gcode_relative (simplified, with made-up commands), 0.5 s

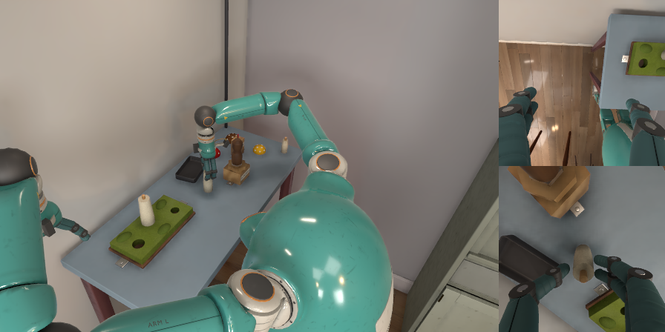R 472 -251 87, 1 -1 -100, -78 62 -1, 35, tips 0 -26 146, 12 25 147, -12 26 146. L 432 349 280, 1 0 -100, 0 -100 0, 126, tips 0 75 145, 12 -74 147, -12 -74 147. Base. Camera -100 548 865, 36 -71 -61, -88 -48 5

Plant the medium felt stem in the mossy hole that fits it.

T1 G91 G1 X0.1 Y0.0 Z-6.1 A0.0 B0.0 C0.0 S21.4
T1 M100 (thumb) 0.0 3.7 0.0
T1 M100 (index) 0.0 -3.3 0.0
T1 M100 (middle) 0.0 -6.0 -0.1
